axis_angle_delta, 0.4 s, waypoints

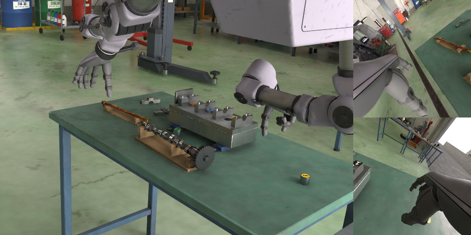R 293 -433 124, 7 -4 -100, -31 -95 2, 42, tips 15 8 124, 24 85 126, 5 43 74, -11 40 66, -27 37 59. L 706 -47 209, 0 0 -100, -100 0 0, 96, tips 15 12 123, 26 -105 124, 5 -106 125, -16 -106 122, -40 -102 103. Base. Camera -465 698 609, 69 -64 -33, -66 -75 6

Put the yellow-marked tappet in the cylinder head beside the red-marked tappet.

right position: -13.4 1.5 -6.4; rotation: -0.10 -0.42 -0.90 12.7; gripper: 4.2; thumb: 0.0 0.0 0.0; index: 0.0 0.0 0.0; middle: 0.0 0.0 0.0; ring: 0.0 0.0 0.0; little: 0.0 0.0 0.0
left position: 0.0 0.0 0.0; rotation: 0.11 -0.99 0.09 0.1
base: 0.0 0.0 0.0
